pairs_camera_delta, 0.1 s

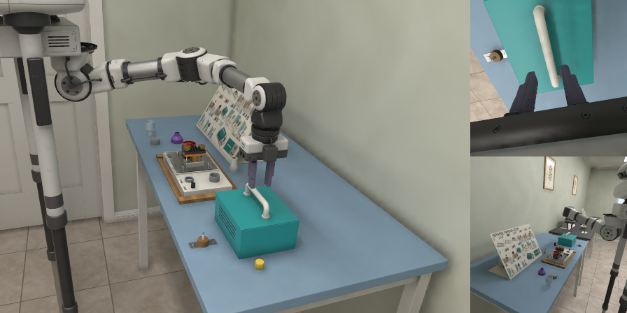R 63 65 1045, -7 91 42, 93 -9 36, 34. Base. Camera 1490, 7 -91 -41

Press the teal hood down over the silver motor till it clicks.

position x=+1 y=+0 z=+1 rotation rx=-0.2 ry=+0.2 rz=-0.3 | base forward=+0 left=+0 turn_left=+0.0
